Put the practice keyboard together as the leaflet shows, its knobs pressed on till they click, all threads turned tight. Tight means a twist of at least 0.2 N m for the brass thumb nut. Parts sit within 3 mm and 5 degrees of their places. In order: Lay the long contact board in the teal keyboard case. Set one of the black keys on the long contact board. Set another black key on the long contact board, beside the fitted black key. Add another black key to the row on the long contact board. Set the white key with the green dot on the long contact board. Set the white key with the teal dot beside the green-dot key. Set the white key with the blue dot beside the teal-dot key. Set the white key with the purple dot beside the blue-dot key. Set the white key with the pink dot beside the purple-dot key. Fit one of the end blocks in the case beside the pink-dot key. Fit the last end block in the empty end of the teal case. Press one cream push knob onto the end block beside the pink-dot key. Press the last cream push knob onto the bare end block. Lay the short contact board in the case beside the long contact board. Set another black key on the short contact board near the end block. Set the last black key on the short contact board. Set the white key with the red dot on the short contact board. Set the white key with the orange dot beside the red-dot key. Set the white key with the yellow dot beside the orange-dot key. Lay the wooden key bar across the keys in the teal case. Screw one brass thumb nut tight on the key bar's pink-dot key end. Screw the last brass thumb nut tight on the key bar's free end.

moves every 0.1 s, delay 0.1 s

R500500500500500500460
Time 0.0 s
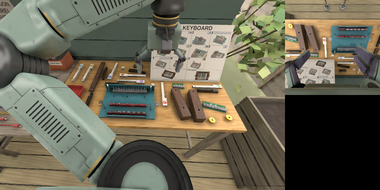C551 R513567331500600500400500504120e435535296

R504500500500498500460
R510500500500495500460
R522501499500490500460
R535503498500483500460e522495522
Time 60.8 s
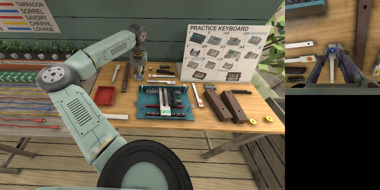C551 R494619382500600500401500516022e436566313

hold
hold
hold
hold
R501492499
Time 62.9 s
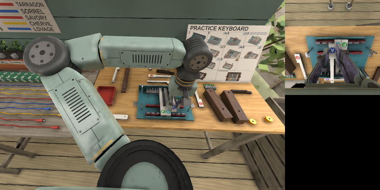C551 R534606319500600500400500505021e444546313

hold
R500500500
hold
hold
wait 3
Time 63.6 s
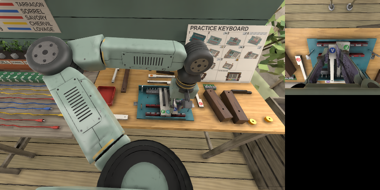C551 R535607318500600500400500504021e445547314

R501501500
R501502501501499500500
R500504501
R500505500
R500506500
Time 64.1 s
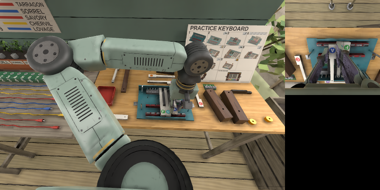C551 R535608318500600500400500504021e445547314

R500506500
R500507500
R500506500
R500506500
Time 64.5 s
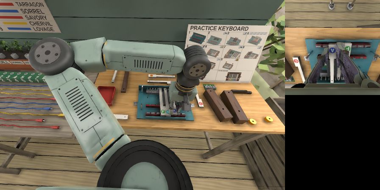C551 R535610318500600500400500504021e445547314

R500504500
hold
hold
R500500500500500500510
R500500500500500500508
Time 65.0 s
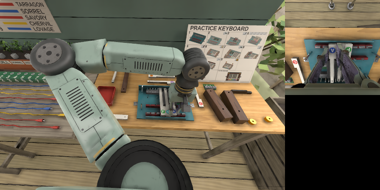C551 R535612318500600500400500504021e445548315

hold
hold
hold
hold
R500494500
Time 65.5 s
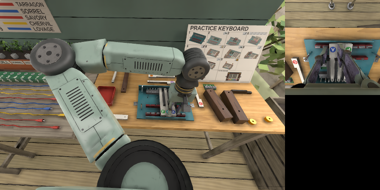C551 R535612318500600500400500504030e445548315

R500488501500500500505
R501486505500496500500
R502489511500491500500
R503494522500482501500e506506508
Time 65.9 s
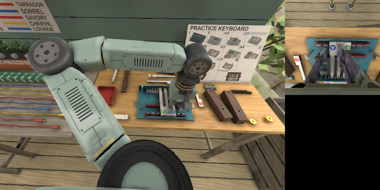C551 R535608319500600501400500502033e445547314

R505498534500472501500e508508511
R507501544500463500500e512498508
R507500551500457500500e514499510
R508500554500454500500e516505514
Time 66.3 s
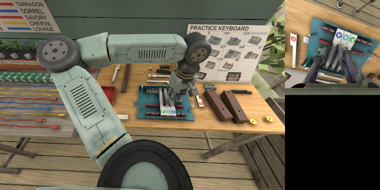C551 R537607331500600500406500465035e448547317

R508501554501454500500e518503514
R508501554501455500500e520496511
R508500553501455500500
R507503546501461500500
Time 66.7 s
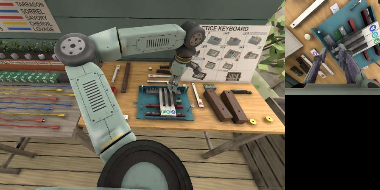C551 R541607354500600499448499415035e456548323

R506507538502468500500
R504510526502479500500
R503511515501488500500
R501507505501495500500
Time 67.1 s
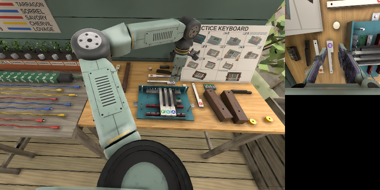C551 R543609370500600499492499400035e464547327

R500503501
R500500500
hold
R500501500
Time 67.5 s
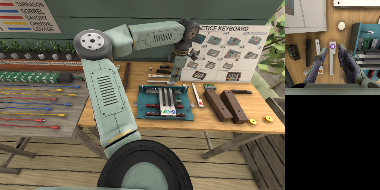C551 R543611372499600500497500400035e465548327

R500504500
R500508500
R501512500
R500514500
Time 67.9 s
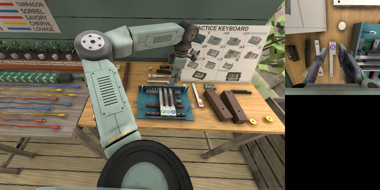C551 R543613372500600500497500400035e464549328

R500513500
R500511500
R500508500
R500504500
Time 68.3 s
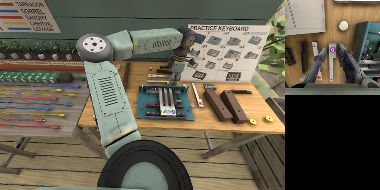C551 R543619372499600500496500400035e464551328

hold
hold
R500500500500500499465
hold
hold
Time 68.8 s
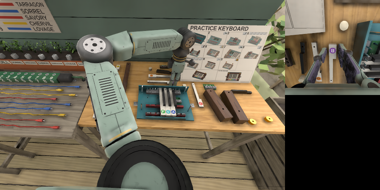C551 R543619372500600500497500400034e464552328

hold
hold
hold
hold
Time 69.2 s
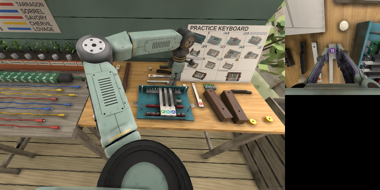C551 R543619372500600500497500400022e464552328

hold
hold
hold
R500493499500501500500
R500486497500503500500
